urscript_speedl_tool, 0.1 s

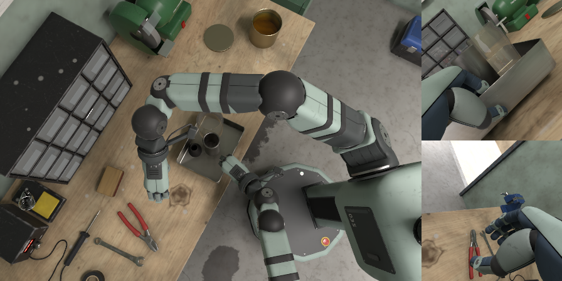R -102 729 45, -1 100 -7, 0 -7 -100, 38, tips 12 14 104, 18 65 106, 3 64 105, -11 65 102. L 74 918 135, -14 91 38, 75 35 -56, 0, tips 12 -28 104, 18 -41 105, 3 -38 102, -10 -35 99. Camera 965, 2 98 21, 100 -2 0

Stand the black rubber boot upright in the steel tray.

speedl(in_tool([0.000, 0.000, 0.000, 0.00, 0.00, 0.00]), a=5) # right
rq_move(133) # right
set_thumb([0.000, 0.000, 0.000]) # right
set_index([0.000, 0.000, 0.000]) # right
set_middle([0.000, 0.000, 0.000]) # right
set_ring([0.000, 0.000, 0.000]) # right
speedl(in_tool([-0.011, 0.015, 0.050, 0.08, -0.01, 0.02]), a=5) # left
rq_move(255) # left
set_thumb([0.000, 0.000, 0.000]) # left
set_index([0.000, 0.000, 0.000]) # left
set_middle([0.000, 0.000, 0.000]) # left
set_ring([0.000, 0.000, 0.000]) # left
